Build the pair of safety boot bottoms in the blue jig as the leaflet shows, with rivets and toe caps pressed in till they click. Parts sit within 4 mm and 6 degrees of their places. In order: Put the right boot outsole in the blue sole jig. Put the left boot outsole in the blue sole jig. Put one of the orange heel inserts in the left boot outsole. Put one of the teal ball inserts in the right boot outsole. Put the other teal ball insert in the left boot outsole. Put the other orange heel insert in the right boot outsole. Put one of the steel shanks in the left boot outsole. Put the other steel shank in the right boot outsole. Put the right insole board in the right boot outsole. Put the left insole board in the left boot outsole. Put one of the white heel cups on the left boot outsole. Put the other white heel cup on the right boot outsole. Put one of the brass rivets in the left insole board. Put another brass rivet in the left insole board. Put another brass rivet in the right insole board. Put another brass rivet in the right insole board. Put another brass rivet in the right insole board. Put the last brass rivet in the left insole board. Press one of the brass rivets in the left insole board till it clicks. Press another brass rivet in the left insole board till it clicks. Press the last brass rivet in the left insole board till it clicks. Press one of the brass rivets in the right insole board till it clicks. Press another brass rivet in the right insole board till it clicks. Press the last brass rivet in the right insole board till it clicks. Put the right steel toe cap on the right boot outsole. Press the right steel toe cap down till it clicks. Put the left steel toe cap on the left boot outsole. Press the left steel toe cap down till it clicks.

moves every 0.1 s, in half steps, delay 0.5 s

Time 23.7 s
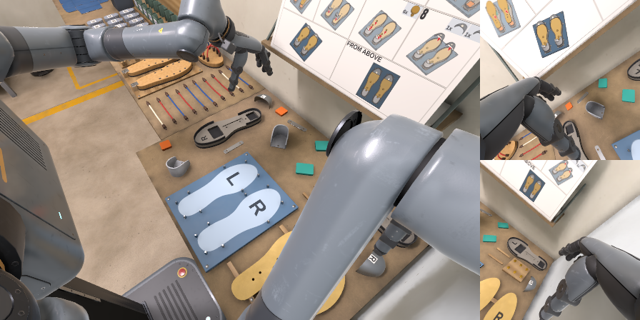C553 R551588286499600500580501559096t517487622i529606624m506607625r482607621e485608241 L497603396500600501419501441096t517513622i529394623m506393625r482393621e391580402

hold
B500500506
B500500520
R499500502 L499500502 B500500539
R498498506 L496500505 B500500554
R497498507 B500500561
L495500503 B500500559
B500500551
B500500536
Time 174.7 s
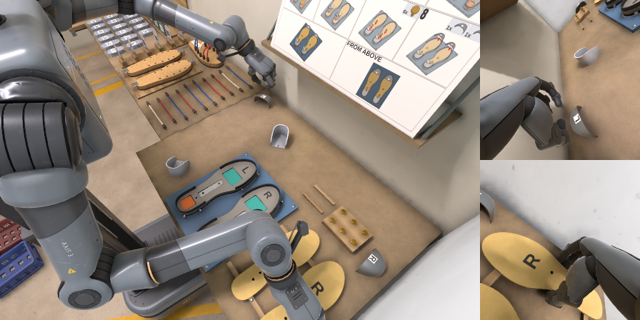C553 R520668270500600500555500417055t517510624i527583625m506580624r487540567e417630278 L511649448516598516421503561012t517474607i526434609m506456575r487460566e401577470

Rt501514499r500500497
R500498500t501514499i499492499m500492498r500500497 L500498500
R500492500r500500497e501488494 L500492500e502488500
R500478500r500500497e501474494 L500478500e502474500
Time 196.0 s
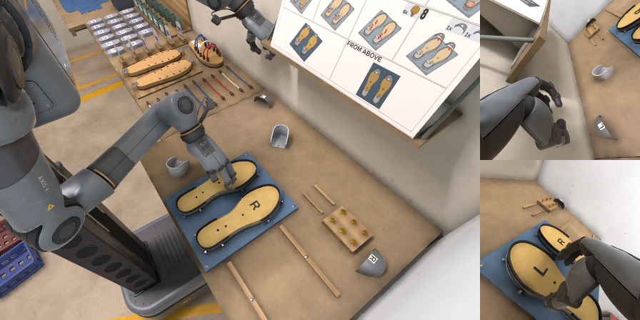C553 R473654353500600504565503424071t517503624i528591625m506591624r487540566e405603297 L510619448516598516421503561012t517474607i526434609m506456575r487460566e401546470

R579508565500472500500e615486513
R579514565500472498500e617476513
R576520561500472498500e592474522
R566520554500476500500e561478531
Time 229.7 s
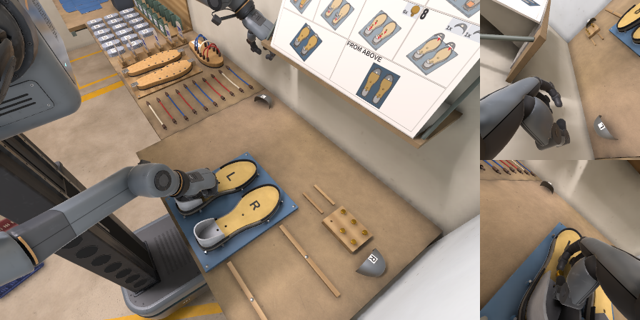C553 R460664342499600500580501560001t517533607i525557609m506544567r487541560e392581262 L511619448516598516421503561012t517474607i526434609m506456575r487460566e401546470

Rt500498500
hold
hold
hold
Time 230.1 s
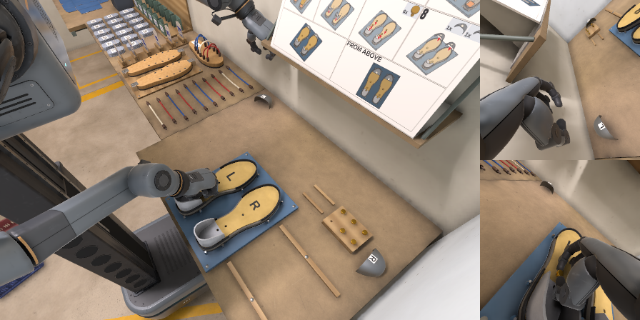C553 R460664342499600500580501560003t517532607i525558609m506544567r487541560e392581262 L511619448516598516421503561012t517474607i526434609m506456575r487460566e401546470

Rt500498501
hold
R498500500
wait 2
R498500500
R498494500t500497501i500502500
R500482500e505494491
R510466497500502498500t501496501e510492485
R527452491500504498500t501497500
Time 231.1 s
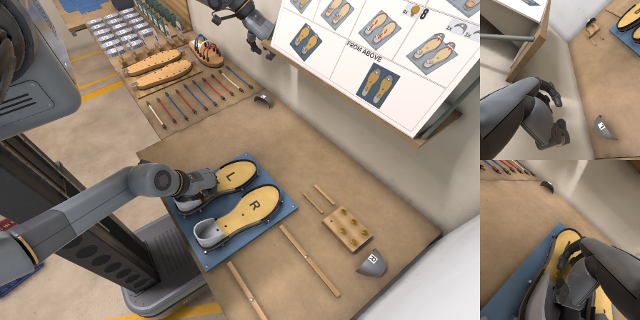C553 R460664342499600500580501560006t517530607i525560609m506544567r487541560e392581262 L511619448516598516421503561012t517474607i526434609m506456575r487460566e401546470

R552454486500508500500t500500499i500501500m500500502r500499502
R576472482500512500500t500502500m500500505r500499504
R593490480498516500500t500503500i500501500m500500506r500499505
R597498479498518500500m500500505r500500504
R597500477500516500500t500501500m500500503r500500503
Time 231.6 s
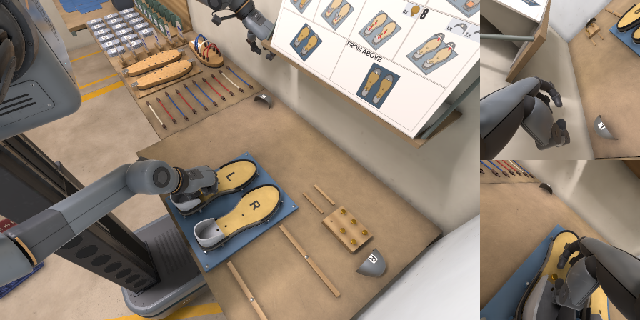C553 R460661342499600500580501559008t517528608i525562609m506544567r487541560e393580260 L511619448516598515421503561012t517474607i526434609m506456575r487460566e401546470

R595500476500516500500m500500502
R595498476500516500500
R595498476500516498500
R595500478500516498500
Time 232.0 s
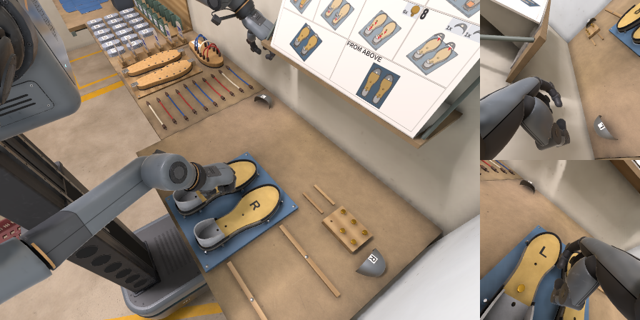C553 R476654338500600500586501552009t517528608i525563609m506544571r487540564e402583258 L511619448516598516421503561012t517474607i526434609m506456575r487460566e401546470

R595500478498516500500e560514517
R595498476498516500500e564510517
R595498478500516498500e560510521
R595500476500516498500
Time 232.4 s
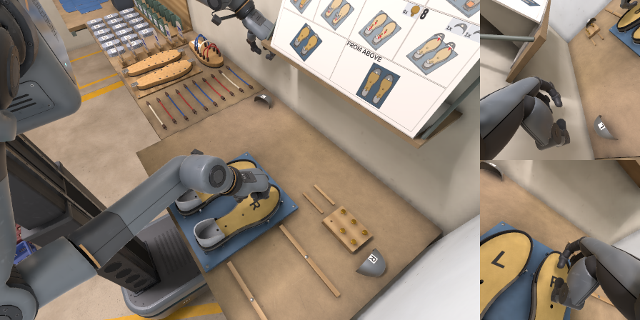C553 R495654334499600500591501542008t517529608i525563609m506543574r487540566e414588260 L511619448516598516421503561012t517474607i526434609m506456575r487460566e401546470

R595500476500516500500
R595500478500516500500
R595498478498516498500
R589504480498516498500
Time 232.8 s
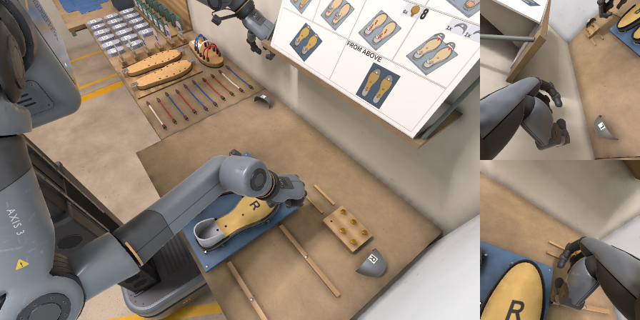C553 R519654328499600499596501529008t517529608i525563609m506544575r487540566e428591264 L511619448516598516420503561012t517474607i526434609m506456575r487460566e401546470

R578514483500514498500
R554522488500510498500
R525526493
R506520499
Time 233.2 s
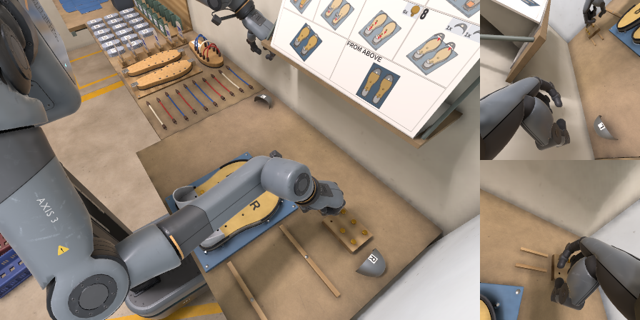C553 R540654323499600500599501517008t517529608i525563609m506544575r487540566e441593270 L511619448516598516421503561012t517474607i526434609m506456575r487460566e401546470

hold
hold
hold
R500502500
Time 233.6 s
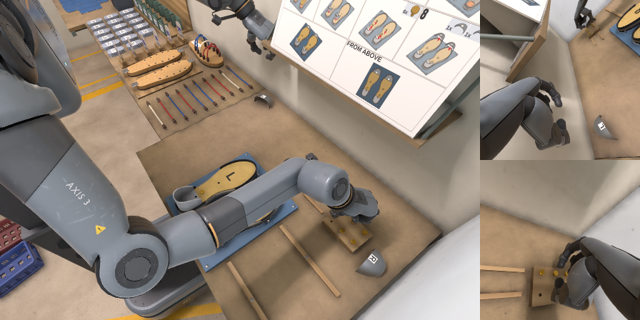C553 R557657319499600500600501507008t517529608i525563609m506544575r487540566e453593278 L511619448516598516420503561012t517474607i526434609m506456575r487460566e401546470

hold
hold
R499506510
R498514520500500502500
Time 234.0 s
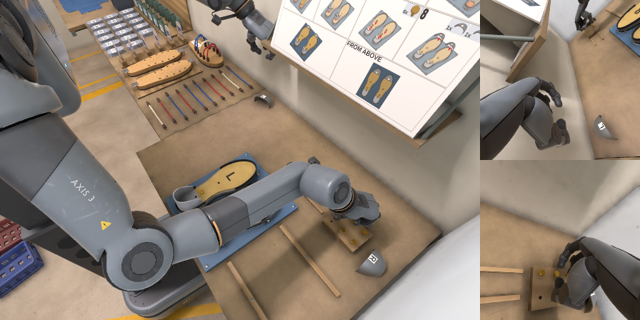C553 R558659319500600500600500507008t517529608i525563609m506544575r487540566e453593280 L511619448516598516421503561012t517474607i526434609m506456575r487460566e401546470

R497524526
R499532526
R498534514500502500500
R499526506
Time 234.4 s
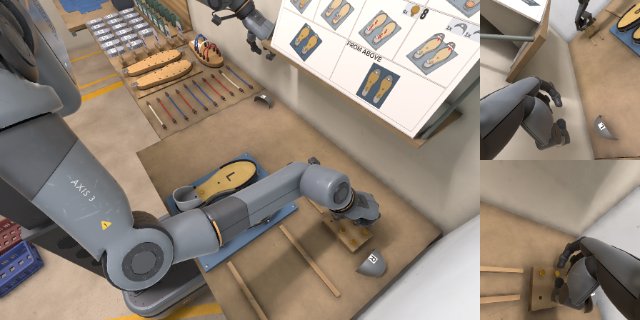C553 R558659319500600499600500507008t517529608i525563609m506544575r487540566e453593280 L511619448516598516421503561012t517474607i526434609m506456575r487460566e401546470

R498514500
hold
hold
hold
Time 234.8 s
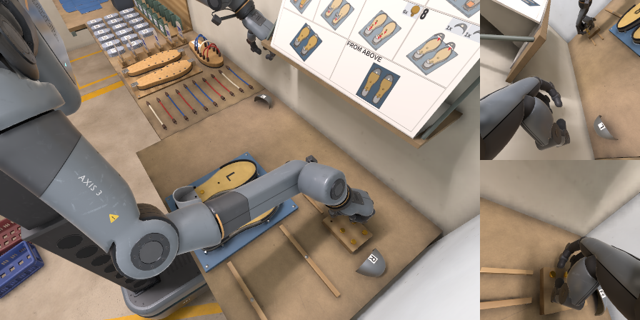C553 R557665323499600499600501507008t517529608i525563609m506544575r487540566e455595284 L511619448516598516421503561012t517474607i526434609m506456575r487460566e401546470

Rt500502500i500497500
Rt500504500i500495500
Rt500504500i500495500
Rt500503500i500495500
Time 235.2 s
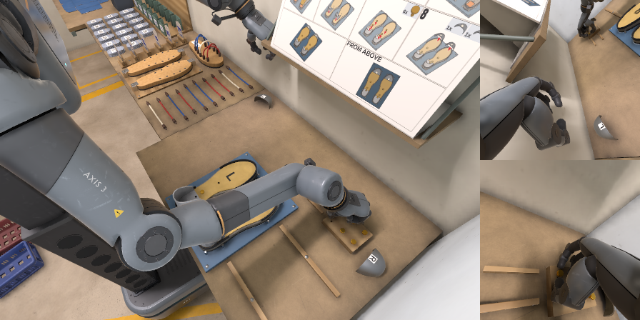C553 R557668324499600499600501506008t517529608i525563609m506544575r487540566e455596287 L511619448516598516421503561012t517474607i526434609m506456575r487460566e401546470

Rt500502500i500495500
Rt500499499i500499499
Rt501501499i500498498m500500498r500500498
Rm500500497r500500497
Rt501504499i500496499m500500497
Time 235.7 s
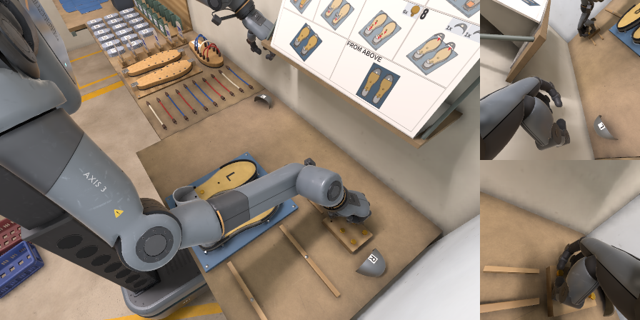C553 R557668324499600499600501506003t517532608i525559609m506544575r487540566e455596287 L511619448516598516421503561012t517474607i526434609m506456575r487460566e401546470

R500492500t500503499m500500497r500500497
R500482500m500500497r500500497
R500478498m500500497
R500480500m500500497r500501498
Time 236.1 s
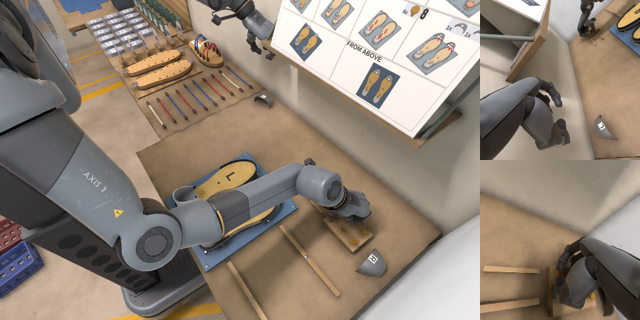C553 R557668324499600499600501506002t517532608i525558609m506544575r487540566e455596287 L511619448516598516421503561012t517474607i526434609m506456575r487460566e401546470

R500488500
hold
hold
hold
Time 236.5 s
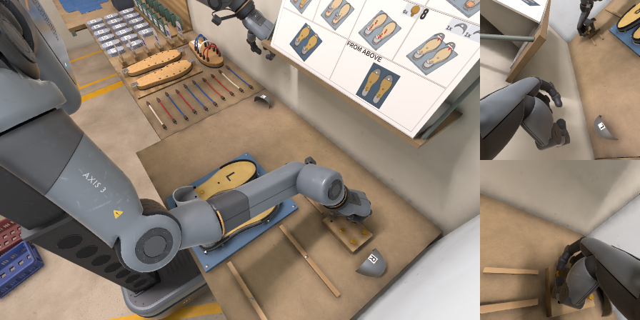C553 R557666324499600499600501506001t517532607i525557609m506544570r487540562e455595286 L511619448516598516421503561012t517474607i526434609m506456575r487460566e401546470

hold
R496488500
R490476501500498500500
R468468502500496500500
R441466505500494500500e461498457
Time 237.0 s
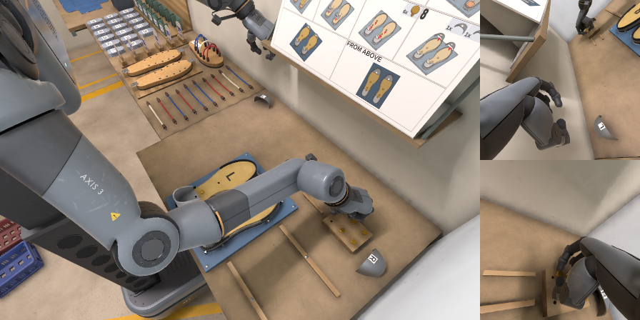C553 R557664324499600499600501506001t517532607i525556609m506544567r487541560e454595285 L511619448516598516421503561012t517474607i526434609m506456575r487460566e401546470

R420470509500492500500
R408476512500488500500
R404480513500488500500
R402484513500488502500
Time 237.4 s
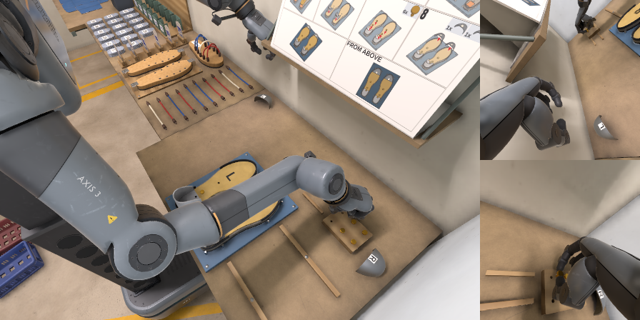C553 R556660325499600499600501507001t517532607i525556609m506544567r487541560e453595283 L511619448516598515421503561012t517474607i526434609m506456575r487460566e401546470

R402486513502490502500
R402488511502490502500
R402490511500488500500
R402494513500488500500e437480473
